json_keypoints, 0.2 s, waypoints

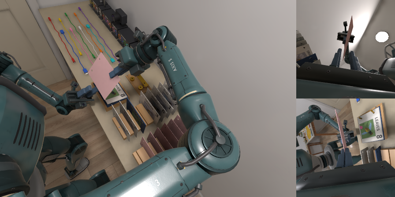R 386 50 252, -56 41 -72, 75 -10 -65, 1. L 316 101 162, 56 -42 72, -76 8 64, 26. Base. Camera 209 -249 665, 43 31 -85, 74 -65 14
{"right": {"points": [453.9, 1.1, 337.9, 378.4, 50.8, 258.3, 393.9, 48.8, 245.0]}, "left": {"points": [249.3, 151.2, 76.1, 299.1, 102.7, 176.5, 333.9, 99.3, 147.3]}, "base": [0.0, 0.0, 0.000]}

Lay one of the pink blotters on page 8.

{"right": {"points": [453.8, 1.3, 338.2, 378.8, 51.3, 258.3, 394.0, 49.3, 245.3]}, "left": {"points": [261.6, 141.8, 92.1, 311.4, 93.4, 192.5, 346.2, 89.9, 163.3]}}
